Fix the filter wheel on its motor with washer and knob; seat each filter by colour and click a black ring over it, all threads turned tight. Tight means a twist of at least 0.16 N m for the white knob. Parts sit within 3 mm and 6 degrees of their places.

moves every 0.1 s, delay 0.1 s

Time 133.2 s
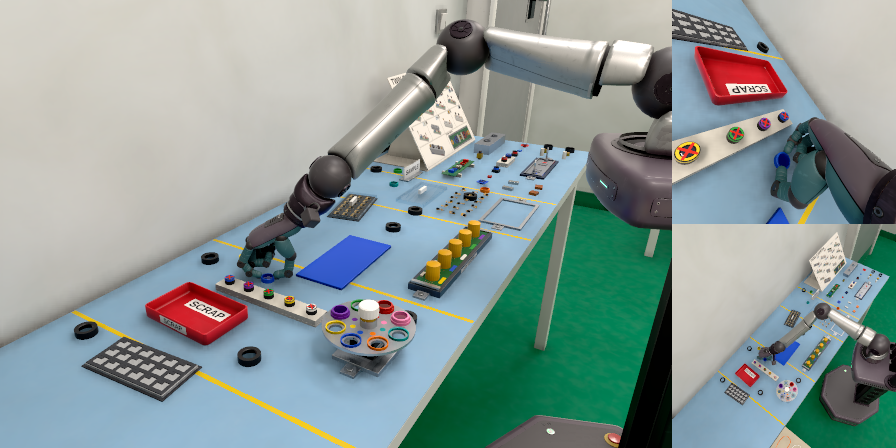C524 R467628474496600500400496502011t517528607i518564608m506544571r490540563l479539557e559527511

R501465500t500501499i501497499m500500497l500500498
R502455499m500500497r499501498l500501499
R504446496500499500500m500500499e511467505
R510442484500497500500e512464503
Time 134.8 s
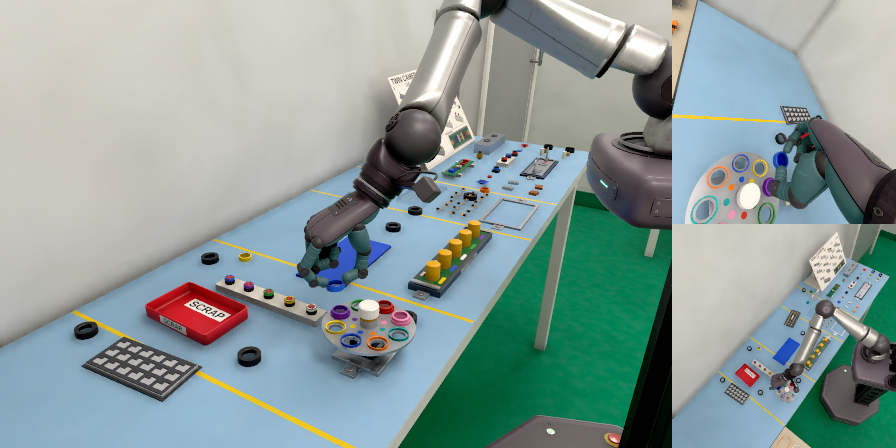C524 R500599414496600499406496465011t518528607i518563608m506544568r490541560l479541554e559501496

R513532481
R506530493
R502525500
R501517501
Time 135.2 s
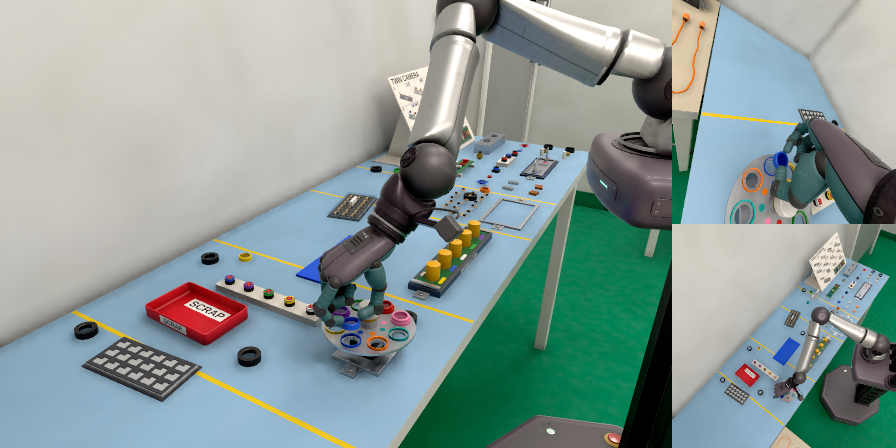C524 R504608407497600499408497461011t518528607i518563608m506544568r490541560l479541554e555509491

R501509501
hold
hold
hold
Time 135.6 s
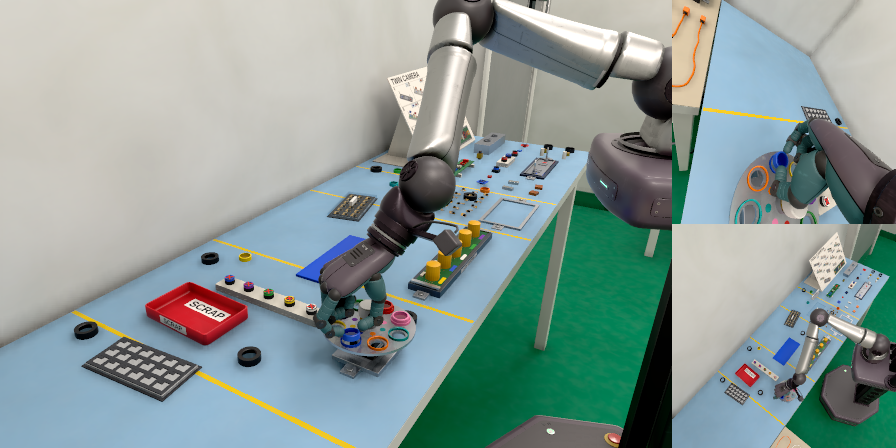C524 R504613407497600499408496461011t518528607i518563608m506544568r490541560l479541554e553512490

R501499501507500503500t500502498i500496498r500500501
R501499502513500506500t500503498i500495498m500501499r500501499l500500499
R502500501513500506500t500504498m500500497r500501498l500500498
R502501501i501494498
R502503501i501494497m500500497r500501497l500501498e498504497
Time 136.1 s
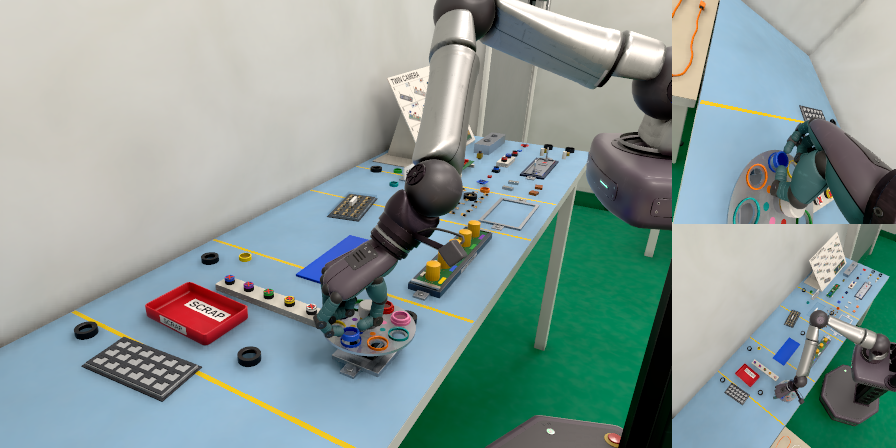C524 R504613407492599509408496461011t518528607i518564608m506544566r490542559l478541553e553510485

R501505501m500501498
R501508501
R501509500
R501508501
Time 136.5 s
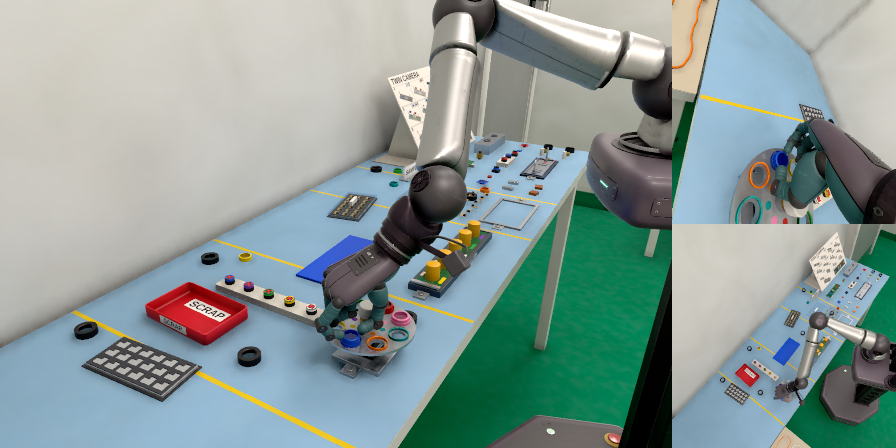C524 R504615407491599512408496461011t518528607i518564608m506545563r490543556l478542551e552512484

R501505501t500504497i502493497m500500499
R501501501t500505498i502491497
R501498500t500506497i502490496
R501497500t500507497i502489496
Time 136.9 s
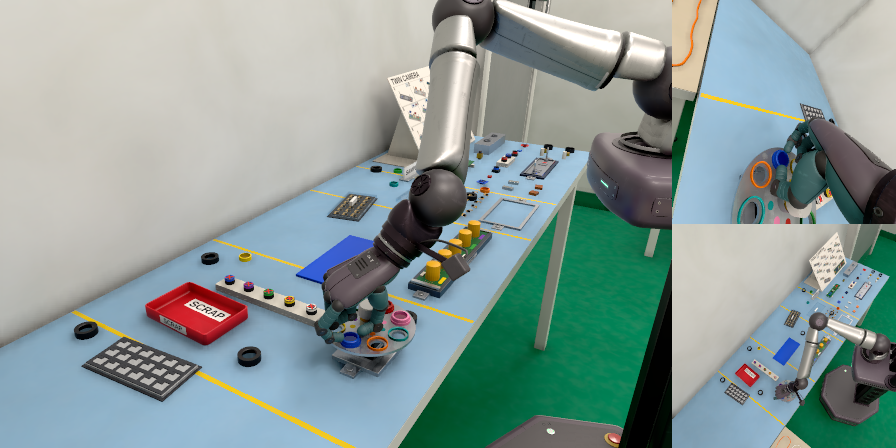C524 R504615407491599512408496461011t518529606i518564608m506545563r490543556l478542551e552512484

Rt500509496i502488495
Rt500508496i501489495l500500499
Rt499504497i500493496r500501499
Ri500494497
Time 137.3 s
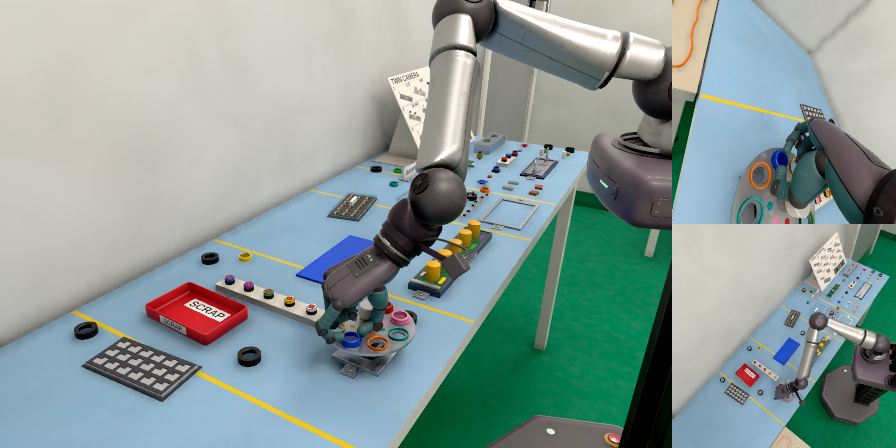C524 R504615407491599512408496461011t517528607i518564609m506545562r490543556l478542551e552512484

Rt500503498
Rt500502499i501497499
Rt500499500i500499500r500499500
Rt500498500i500502500
Rt499495501i499504500
Rt499493500i499510500m500499503r500499502l500499501
